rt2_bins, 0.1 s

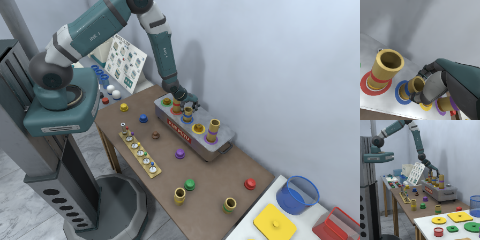R 551 140 191, 0 0 -100, 97 25 0, 38, tips 15 19 124, 24 72 125, 7 72 125. Camera 330 -589 900, 17 68 -72, 98 -18 6

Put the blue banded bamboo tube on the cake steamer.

0 128 128 128 128 128 128 167 127 118 130 129 134 130 128 132 130
